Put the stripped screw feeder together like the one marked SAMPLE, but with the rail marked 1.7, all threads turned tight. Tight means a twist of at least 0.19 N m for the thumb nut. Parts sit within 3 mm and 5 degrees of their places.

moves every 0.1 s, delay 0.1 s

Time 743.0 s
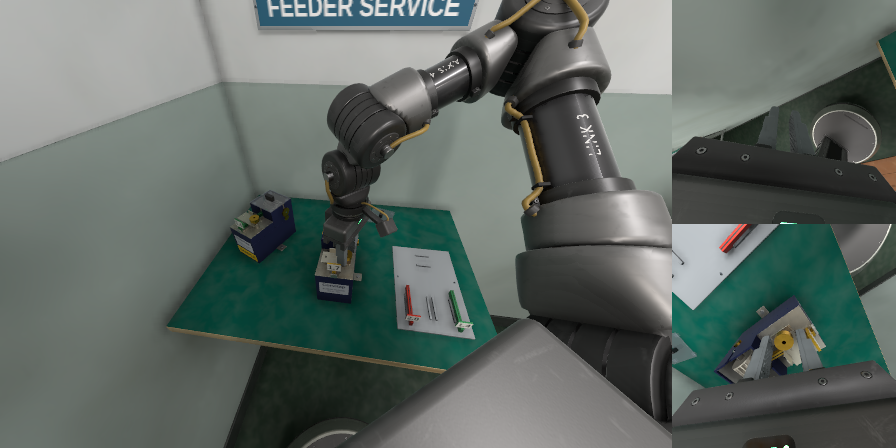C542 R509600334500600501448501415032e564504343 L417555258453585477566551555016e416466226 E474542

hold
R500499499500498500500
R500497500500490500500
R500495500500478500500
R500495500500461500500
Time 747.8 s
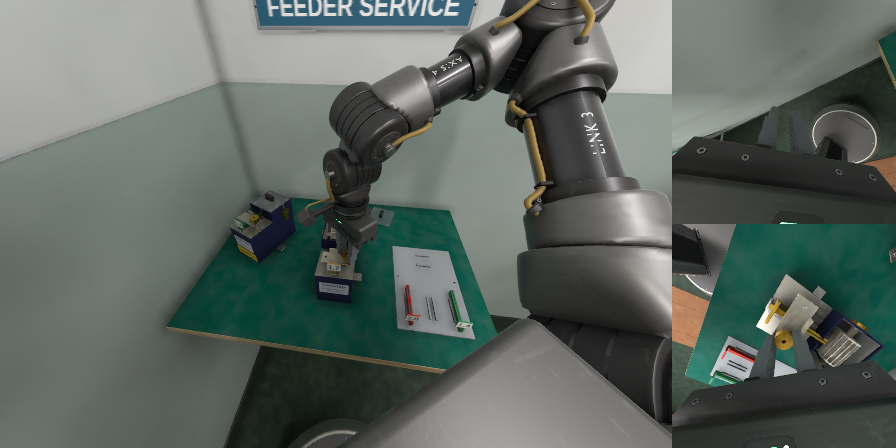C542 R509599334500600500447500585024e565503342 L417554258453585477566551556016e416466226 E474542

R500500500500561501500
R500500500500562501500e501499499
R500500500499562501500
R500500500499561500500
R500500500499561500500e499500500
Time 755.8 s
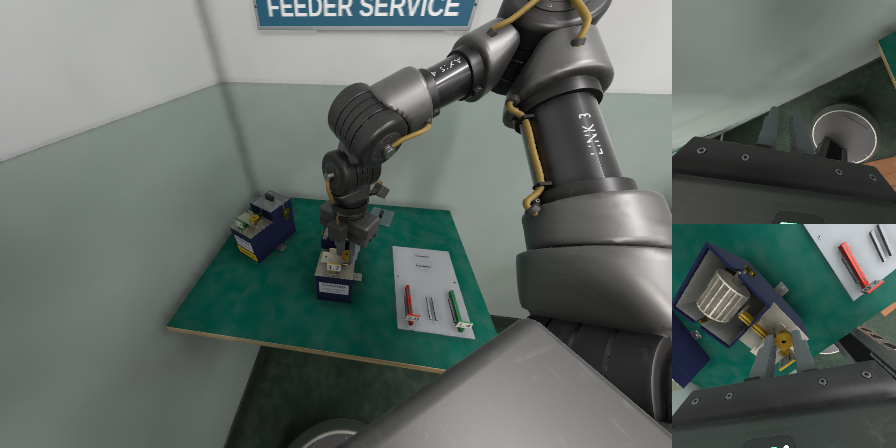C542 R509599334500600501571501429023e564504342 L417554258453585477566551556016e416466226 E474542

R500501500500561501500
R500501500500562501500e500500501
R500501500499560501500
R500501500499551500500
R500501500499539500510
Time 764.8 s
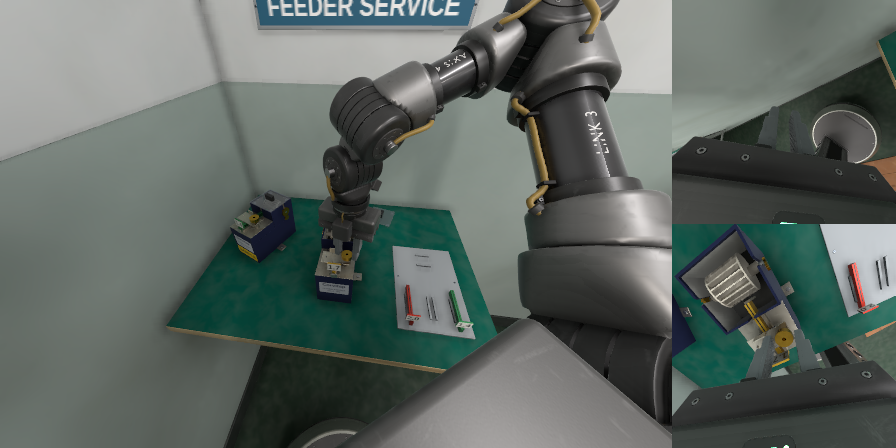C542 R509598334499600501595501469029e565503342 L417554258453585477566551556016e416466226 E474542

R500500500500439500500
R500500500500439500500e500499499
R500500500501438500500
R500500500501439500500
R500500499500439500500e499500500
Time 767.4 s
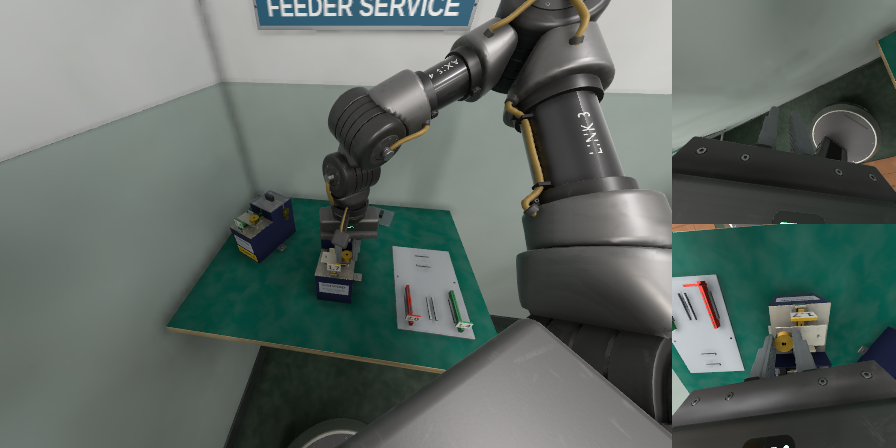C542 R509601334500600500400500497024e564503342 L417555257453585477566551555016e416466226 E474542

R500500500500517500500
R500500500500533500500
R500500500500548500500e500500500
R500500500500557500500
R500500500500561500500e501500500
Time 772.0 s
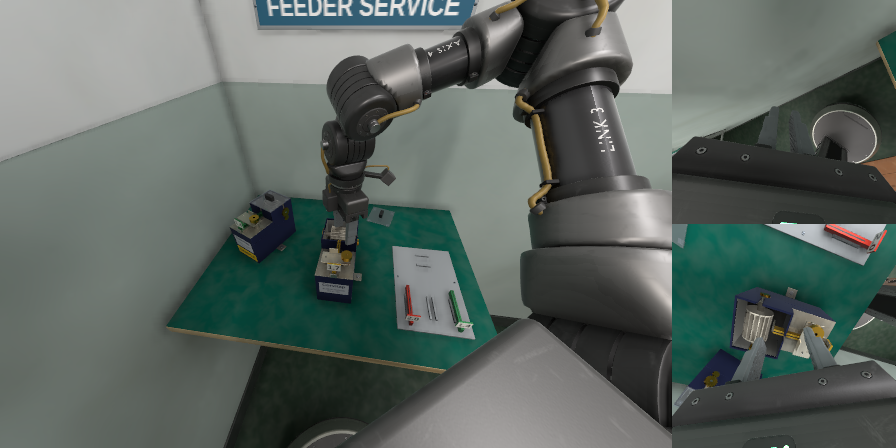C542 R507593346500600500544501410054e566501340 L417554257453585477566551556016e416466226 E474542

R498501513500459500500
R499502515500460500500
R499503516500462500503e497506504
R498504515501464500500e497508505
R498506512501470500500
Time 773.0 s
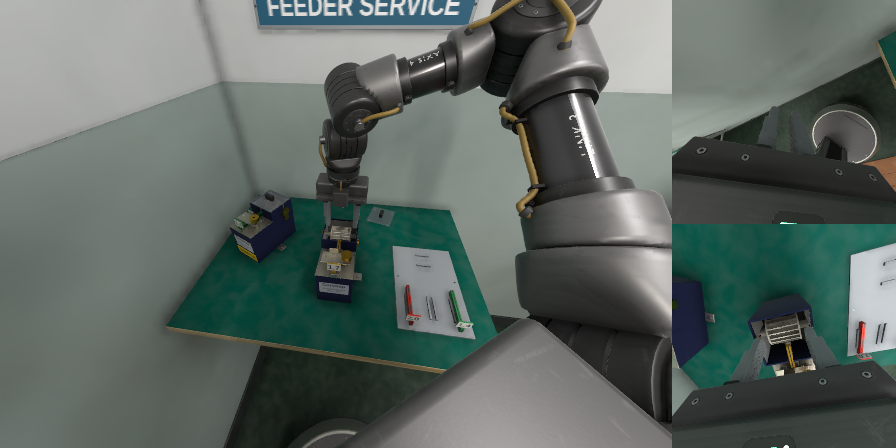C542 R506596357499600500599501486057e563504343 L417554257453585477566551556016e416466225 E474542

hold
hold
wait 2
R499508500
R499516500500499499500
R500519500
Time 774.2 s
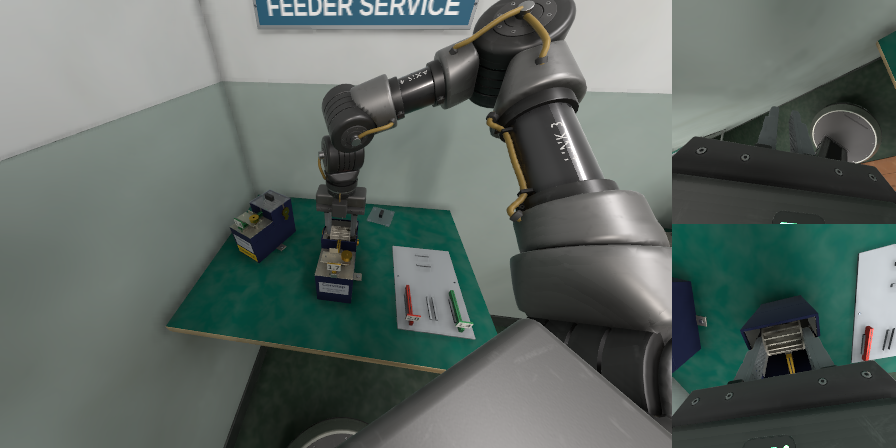C542 R506603357500600500599500486050e561508345 L417554257453585477566551556016e416466225 E474542

R500500500500500500490
R500498500500500500490
R500490500
R500480500
R500472499
R500468499500498500500
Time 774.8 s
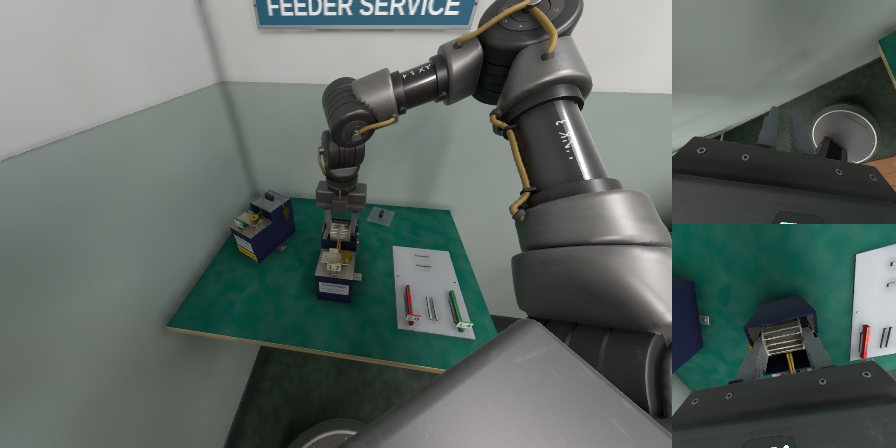C542 R506600357500600500599500486049e562507344 L417554257453585477566551555016e416466225 E474542

R500473500500489500500
R500482500500477500500
R500491500500468500500
R500497500500463500500
R500499500500460500500
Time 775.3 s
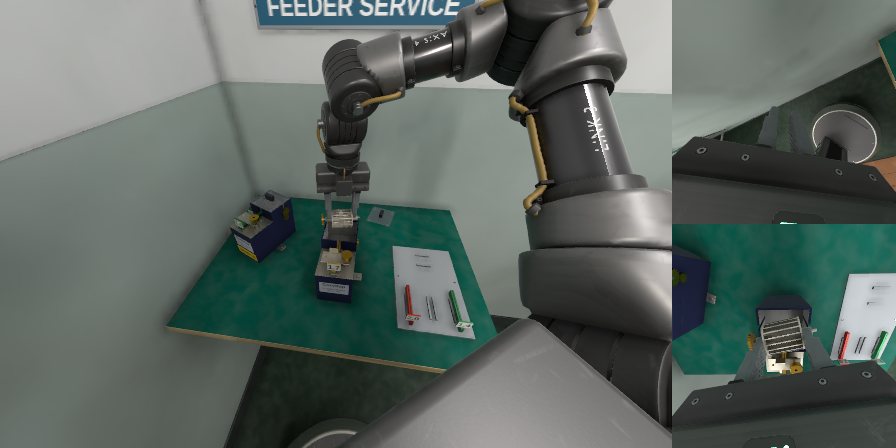C542 R506589357500600500599500514049e564500340 L417554258453585477566551555016e416466226 E474542

R500500500501459500500e501502502
R500500500501459500500
R500500500500460500500
R500500500500460500500
R500499500500459500500
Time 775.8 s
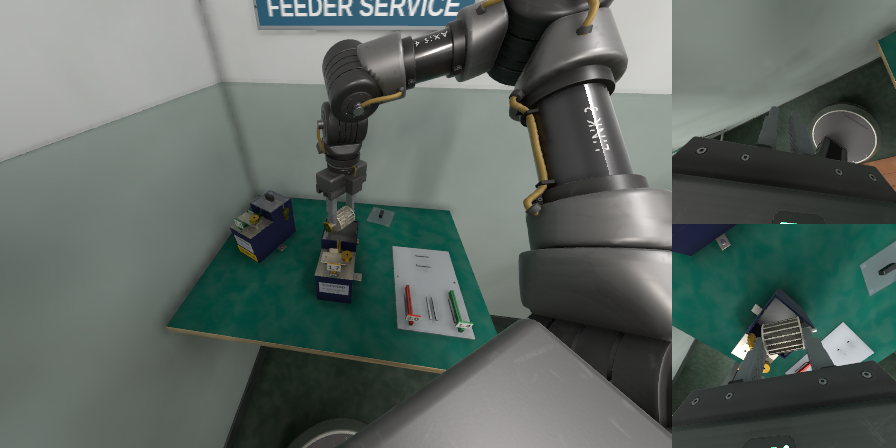C542 R506589357500600501566500575049e563500340 L417555257453585477566551555016e416466226 E474542

R500499499500459500500e501502501
R500499500500459500500
R500500500500460500500
R500500500500460500500
R500500499500459500500
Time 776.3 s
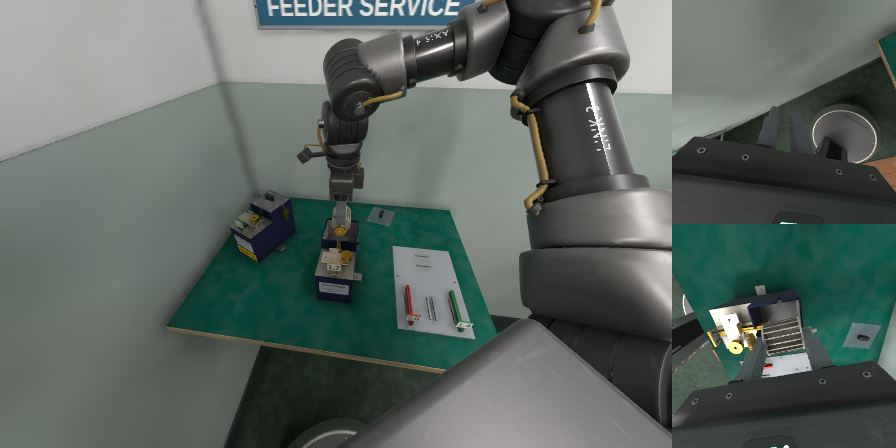C542 R506589357500600501501499600049e564500340 L417554257453585477566551555016e416466225 E474542

R500500499500459500500e501504503
R500499500500460500500
R500500501500460500500
R500499500500460499500
R500499499500459499500
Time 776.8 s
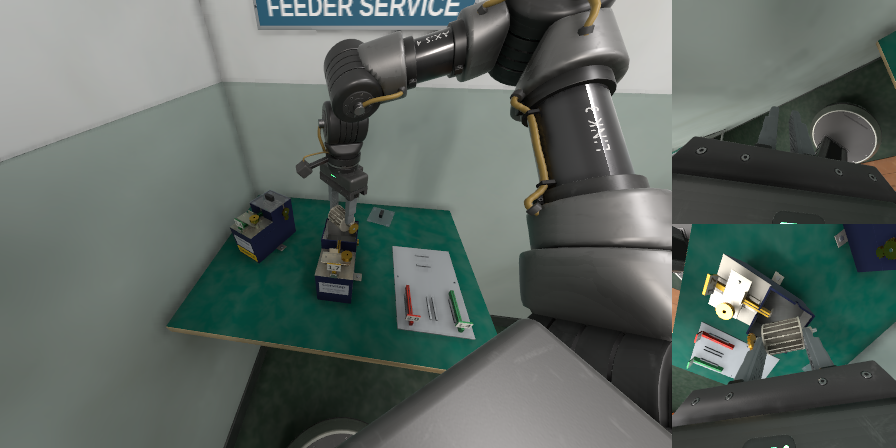C542 R506589357499600500435499576049e564500340 L417555257453585477566551555016e416466226 E474542

R500499499500462500500
R500500500500466500500
R500503500500473500500
R500505500500481500500
R500509500500490500500
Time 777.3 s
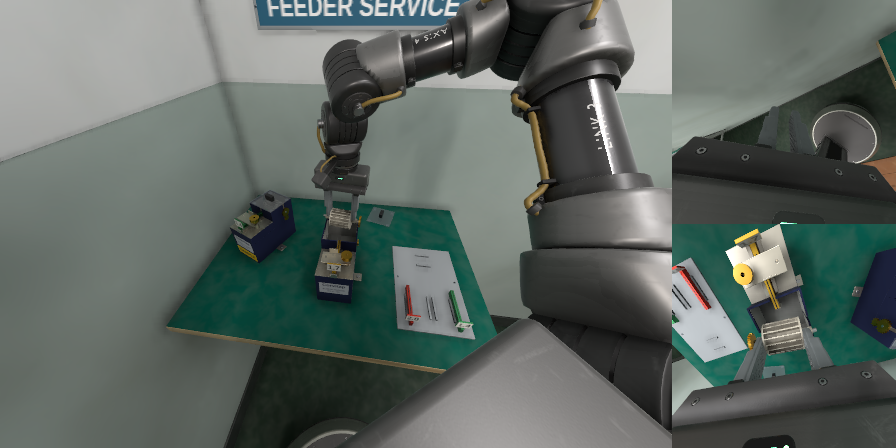C542 R506589357500600500403500523049e563499339 L417555257453585477566551555016e416466226 E474542

R500511500
R500509500500499500500
hold
hold
R500499499
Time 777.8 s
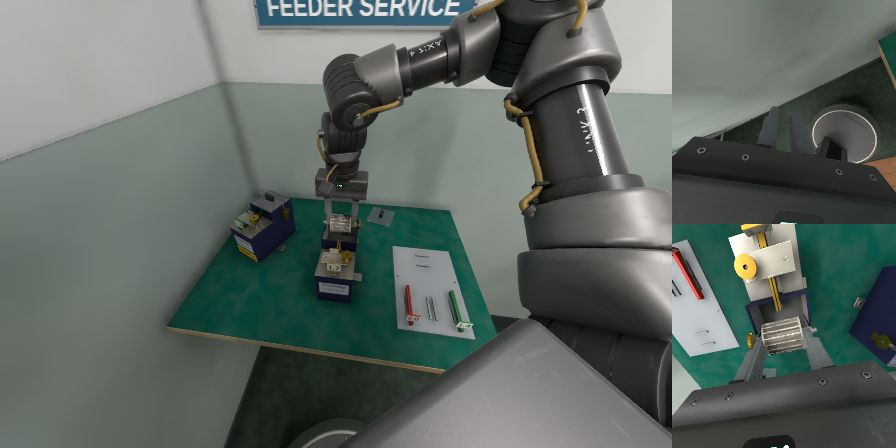C542 R506593357500600500401500514049e562501340 L417555257453585477566551555016e416466225 E474542

hold
hold
hold
R501501499
R501502499
R501503499
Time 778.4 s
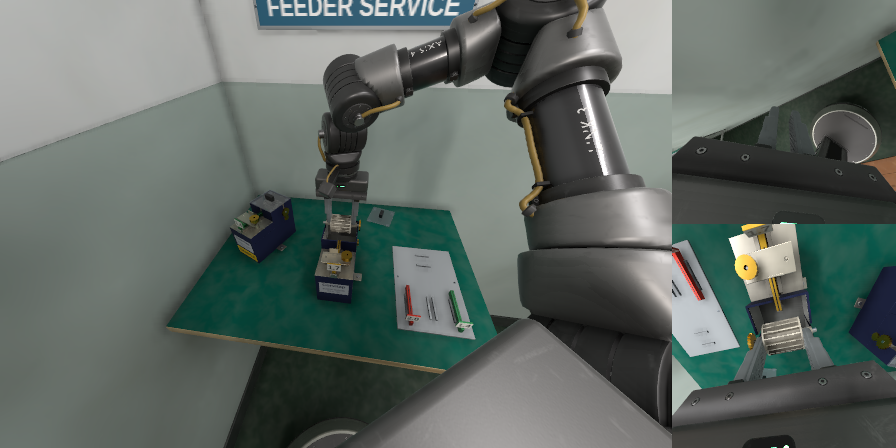C542 R506593357500600500401500514049e563501340 L417555257453585477566551555016e416466226 E474542

R500504500
R500504500
R500504500
hold
R499501500
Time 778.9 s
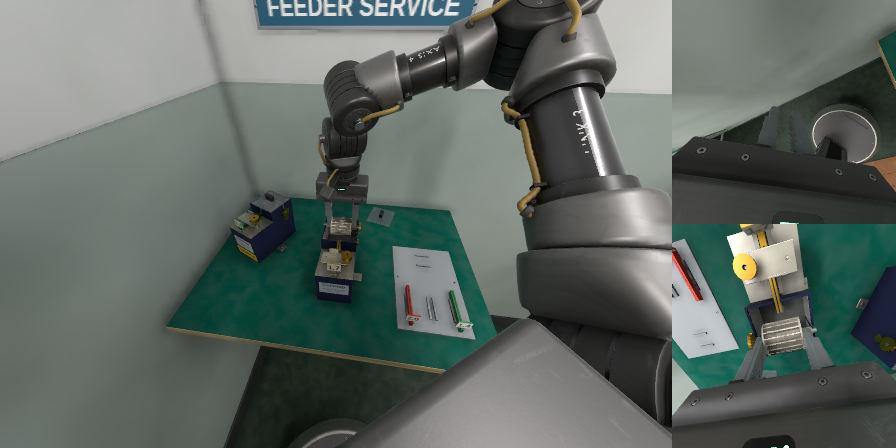C542 R506596357500600500401500514049e563502341 L417555257453585477566551555016e416466226 E474542

R498500500
hold
R500501500
hold
R501501500
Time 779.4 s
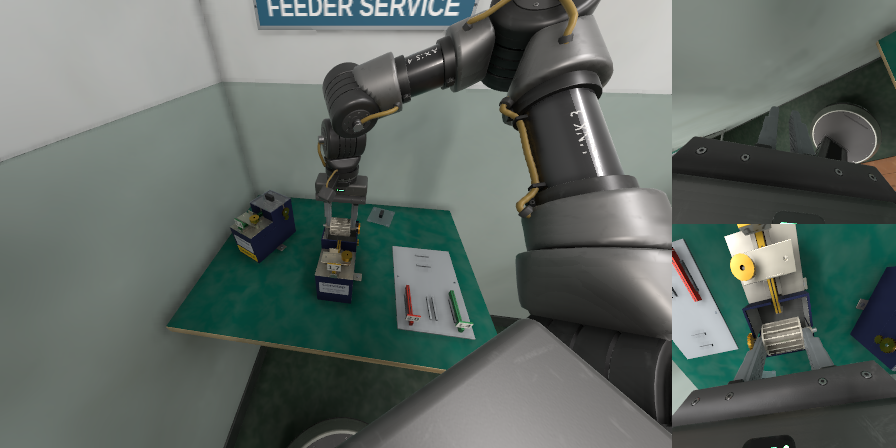C542 R506596357500600500401500514049e562502341 L417555258453585477566551556016e416466226 E474542

hold
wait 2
R500502499
R500505499
R500509500
R500512500
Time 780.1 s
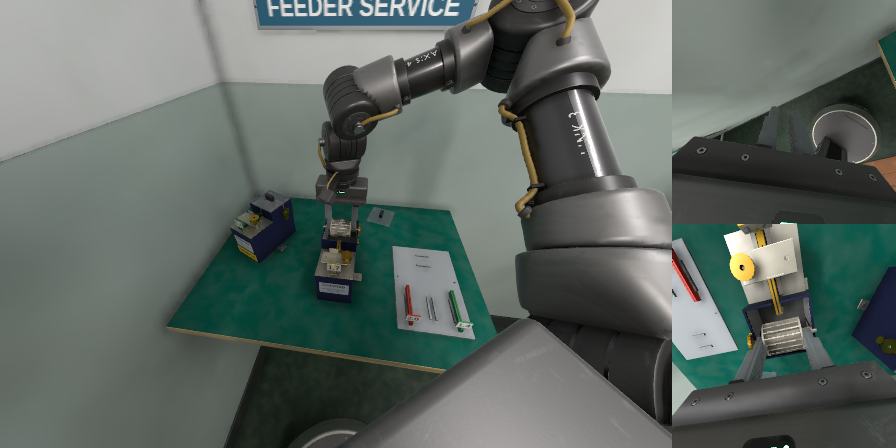C542 R506597357500600500401500514049e562503342 L417555258453585477566551556016e416466226 E474542

R500513500
R500511500
R500508499
R500506499
hold
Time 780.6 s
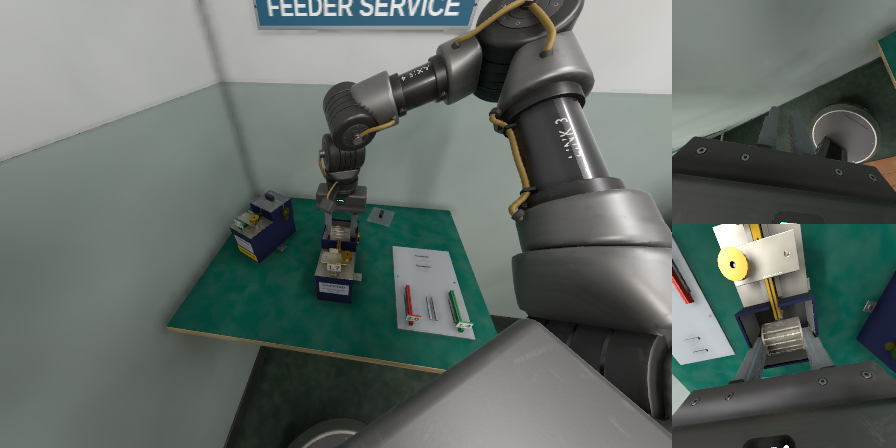C542 R506603357500600500401500514049e561506344 L417555257453585477566551555016e416466226 E474542

hold
hold
R500500500500500500510
R500500500500500500507
hold
hold
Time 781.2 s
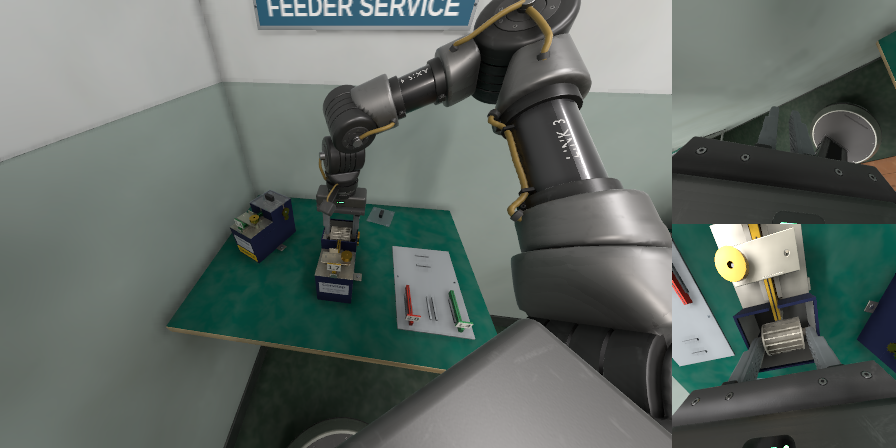C542 R506604357500600500401500514056e561507344 L417555258453585477566551556016e416466226 E474542

R500494500
R501483499e501487492
R502475502499508500500
R506474506498522500500
R511481514498534501494e516504501
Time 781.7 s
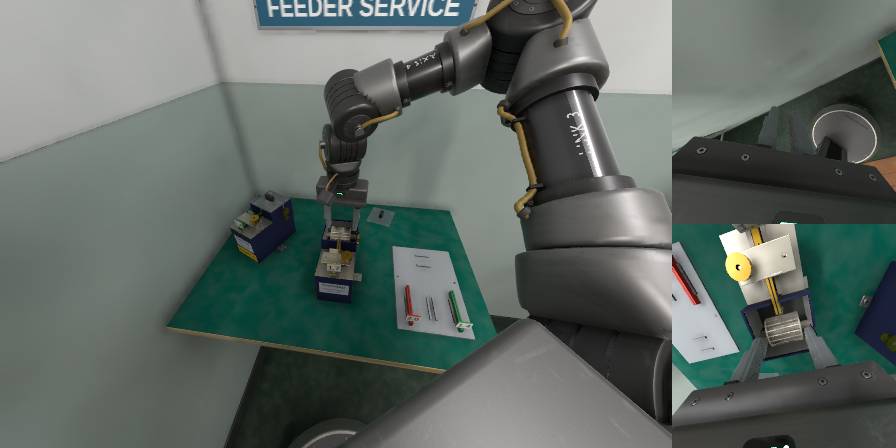C542 R506597358500600499402500521056e562503342 L417555258453585477566551556016e416466226 E474542

R517491523498539501500e521514507
R522501529498540501491
R524505533498540501500
R523506530498540502496
R519506526499540502500
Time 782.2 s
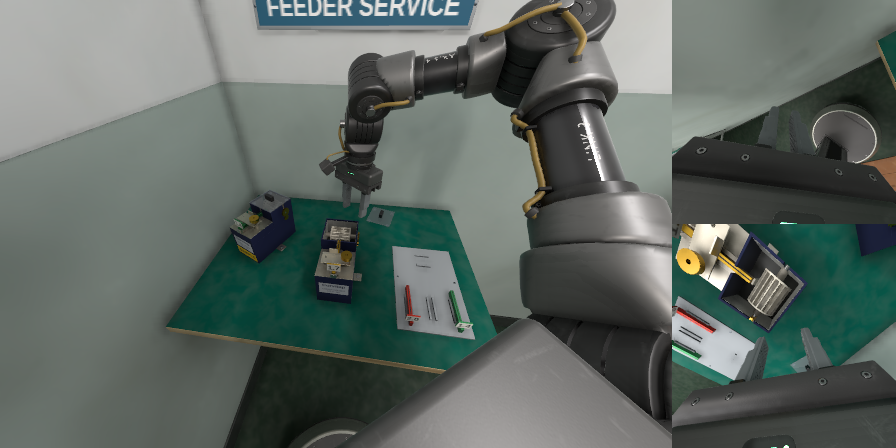C542 R516594370496600497438500578043e571508344 L417555257453585477566551555016e416466225 E474542

R515507520500540502497
R511508516500540502500
R510509515500540502497
R510508516500539503500
R513508518501539503496e512510501
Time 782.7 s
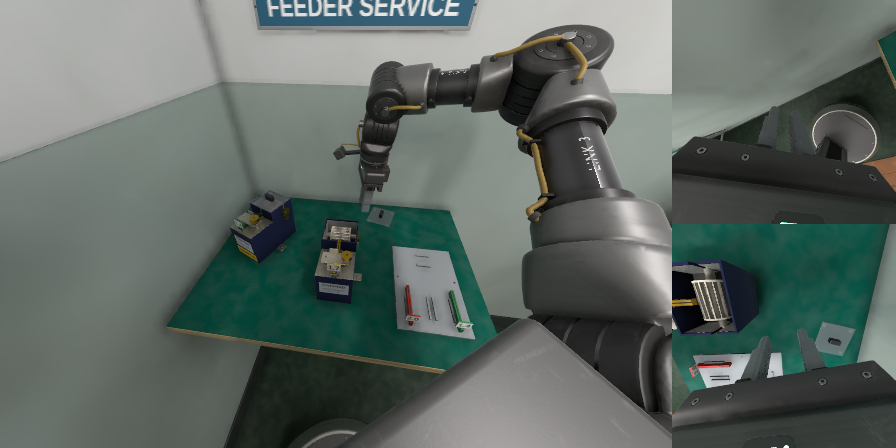C542 R523598380491600500504500600037e579516347 L417555257453585477566551556016e416466226 E474542

R515509521501540502500
R516509522501540502500
R515510521501540502500
R513511518502540502500
R512512516502540501500
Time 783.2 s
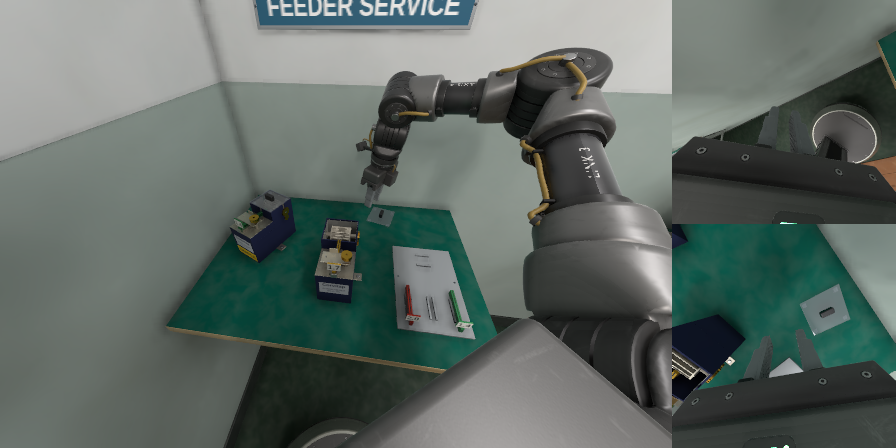C542 R530603390490599508567501574033e585522348 L417554257453585477566551556016e416466225 E474542

R512513516502540501500
R513513518502540501500
R516515521502540501500e496509504
R519518523503540500500
R518520522503538500500
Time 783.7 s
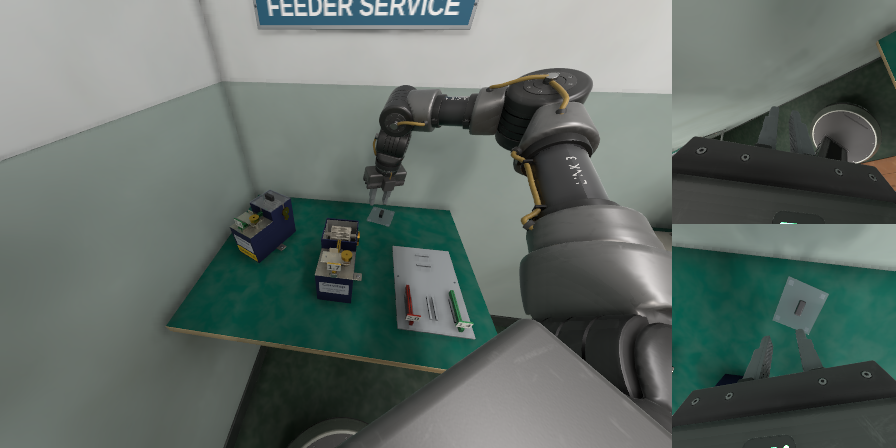C542 R538610400497599517599501512033e585528350 L417554257453585477566551555016e416466225 E474542

R515523518502536500500
R511523513502530500500
R507520508502521499500
R503513503501512499500
hold
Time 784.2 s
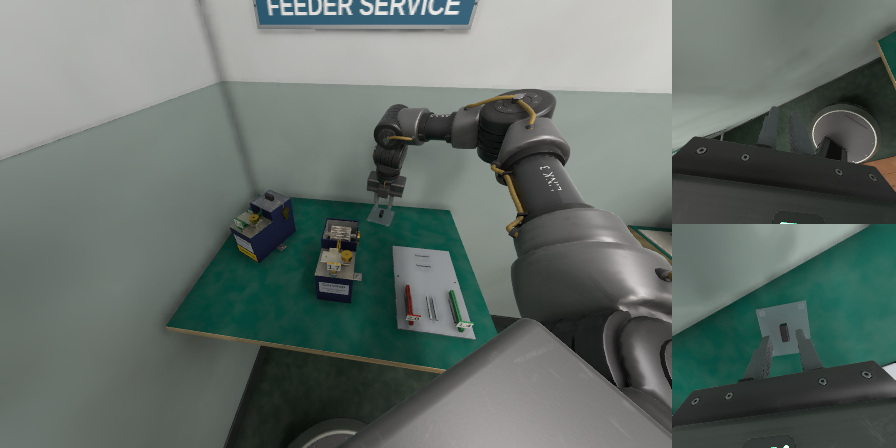C542 R544621407507598519592501462033e580535353 L417554257453585477566551555016e416466225 E474542

hold
hold
hold
hold
R499509500
R499517500
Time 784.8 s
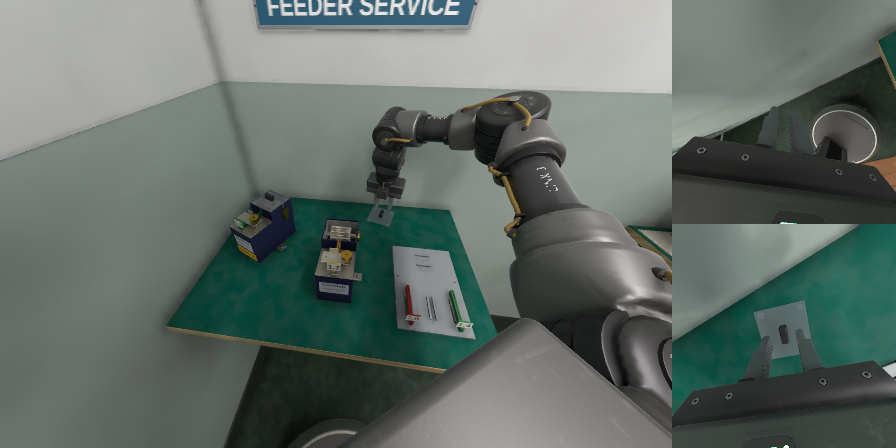C542 R544621407508598519591500460033e580536353 L417554257453585477566551555016e416466225 E474542

R500520500
R500515501500500500467
R500508500
hold
R500500500
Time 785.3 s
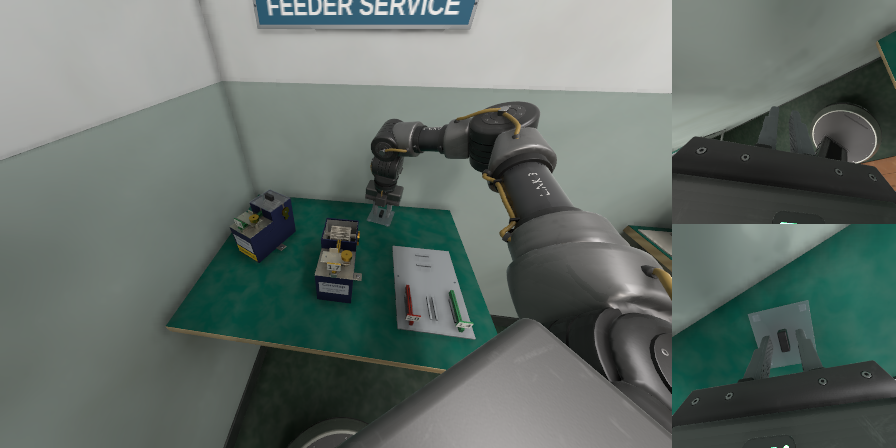C542 R543629407508598518591500460028e579541354 L417554257453585477566551555016e416466225 E474542

R500500500
hold
R500498500
R500488500500499500500
R499475499500496500500
R495462494500488500500e506476494
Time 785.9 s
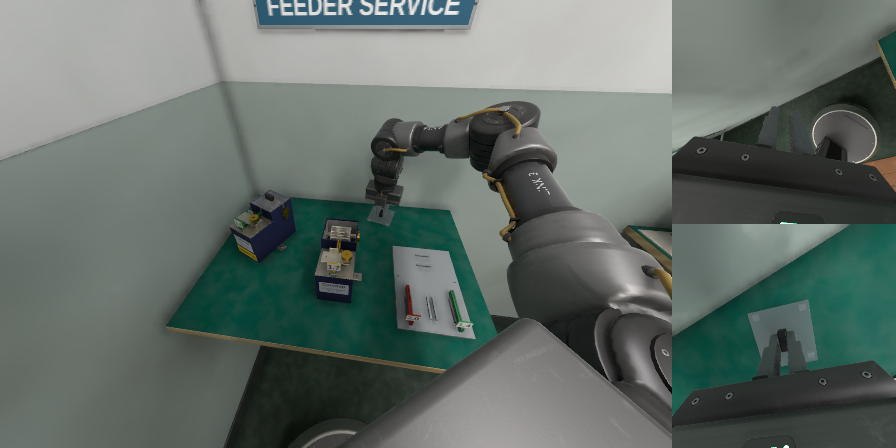C542 R544627407508598518592500460011e579540354 L417554257453585477566551555016e416466225 E474542

R491454488500478500500e509469491
R485454479500469500500
R479458472500463500500
R472464464500460500500
R469469460500460500500e506471487
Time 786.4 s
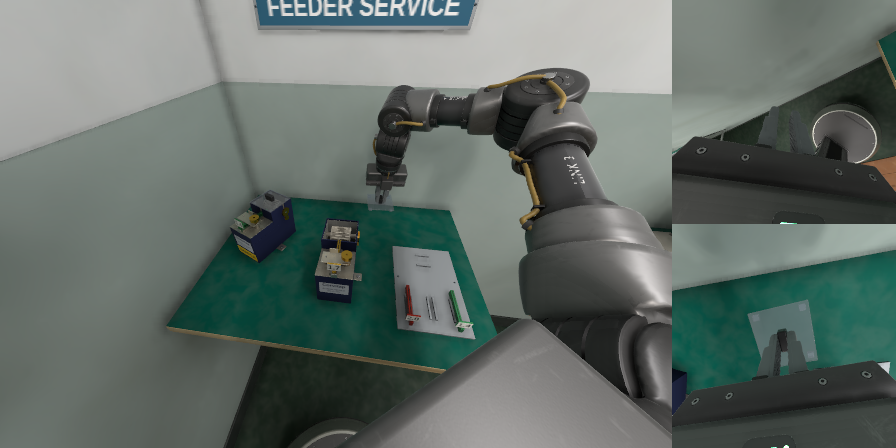C542 R538607400500598521600500500011e585527349 L417554258453585477566551555016e416466226 E474542

R468473457499459500500e503473488
R468476456499458500500e501478490
R469479457499459500500e499484493
R470481458500458500500e496485494
R470484459499459500500e493487495
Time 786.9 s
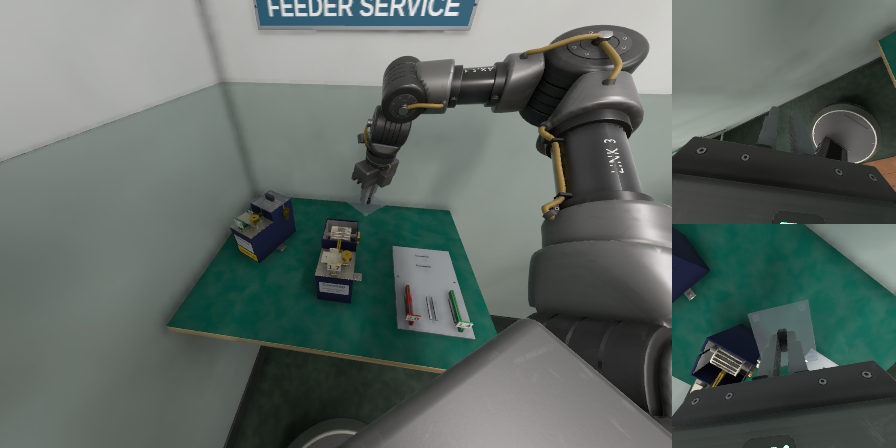C542 R522593379487598516575499566011e587515344 L417555258453585477566551556016e416466226 E474542

R470488458499461500500e490489497
R472497460499467500500e487496502
R475506464499473500500e487502506
R481514473499482500500
R487515483500491501500
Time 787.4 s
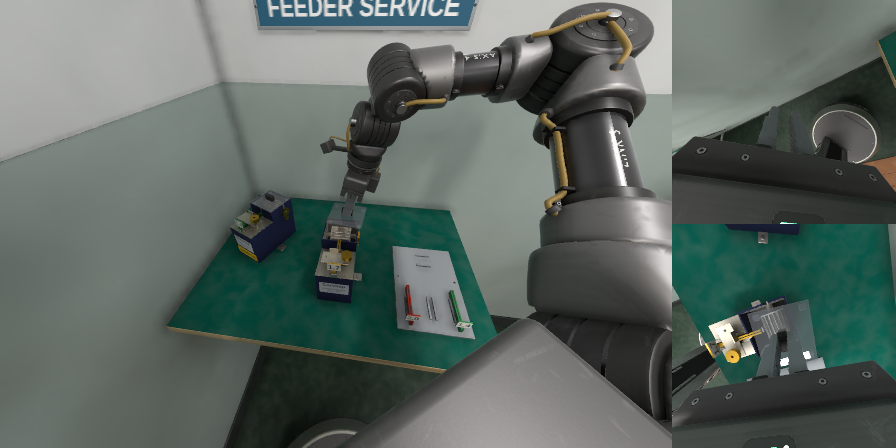C542 R508589359481598505522499597011e582511344 L417554258453585477566551556016e416466226 E474542

R493510492500497501500
hold
R501500501
R502500502
hold
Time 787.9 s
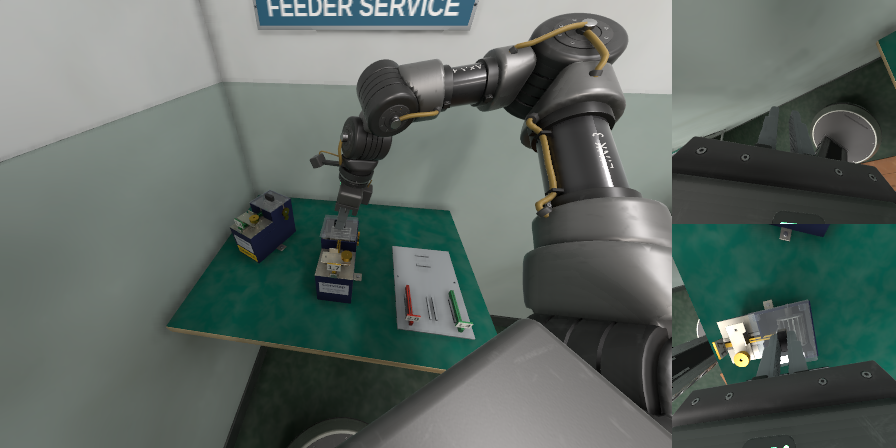C542 R505594354480598503514500599011e579513345 L417555258453585477566551556016e416466226 E474542

hold
hold
R500500501500500503500
R499502503501499505500
R500503502500499505500
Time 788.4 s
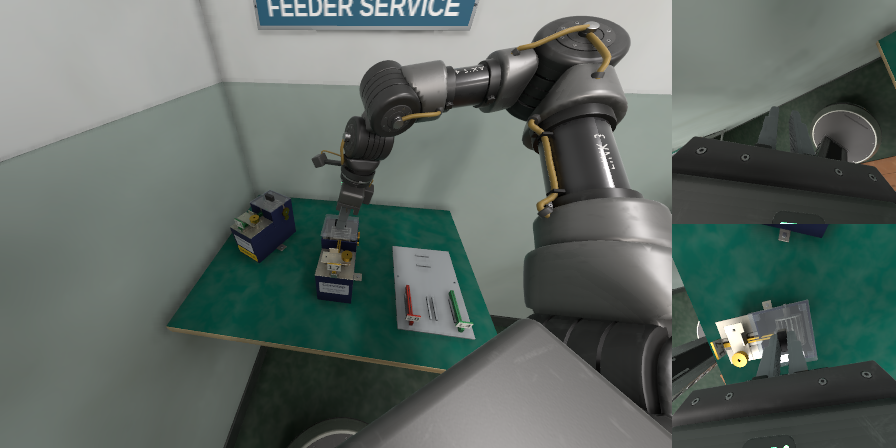C542 R505594355478597503514500599011e581514345 L417555258453585477566551556016e416466226 E474542

R501504501500500502500
R501503500
R502503499
R502504499499500499500
R502506500499500498500
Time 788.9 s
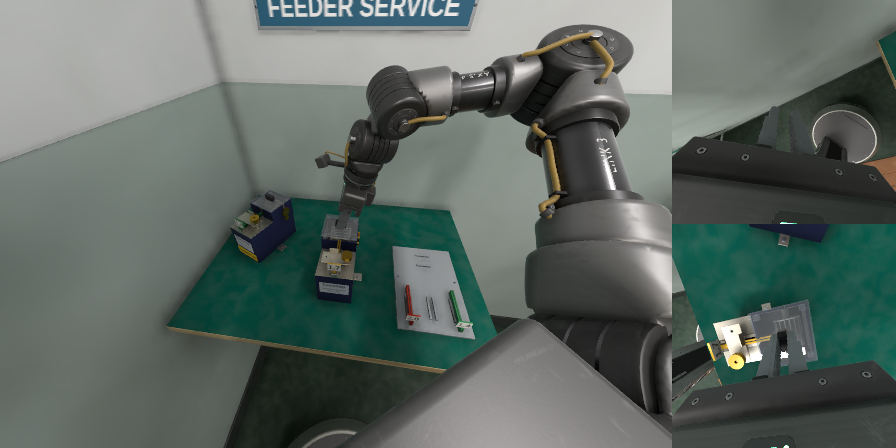C542 R506595356475597504514499599011e583516346 L417555258453585477566551556016e416466226 E474542

R500507500498500496500
R500507500498500495500
R499506500
R500506500
hold
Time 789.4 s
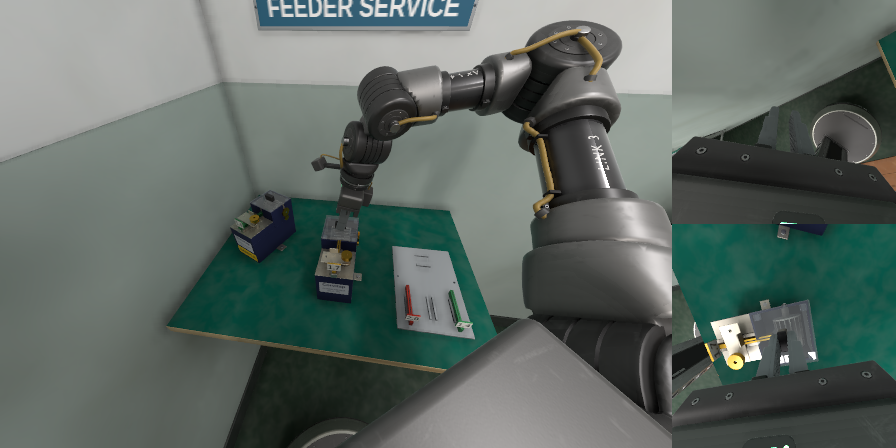C542 R505596356480598504513499599012e580515346 L417555258453585477566551556016e416466226 E474542

hold
hold
R500500501
R500496501
R500493500
R500492499
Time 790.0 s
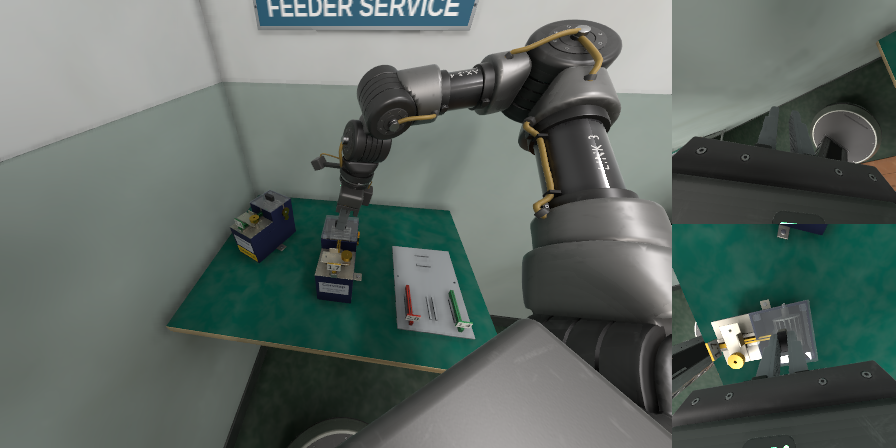C542 R505595355480598503514500599011e579515346 L417555258453585477566551555016e416466226 E474542

R500494499
hold
hold
hold
hold
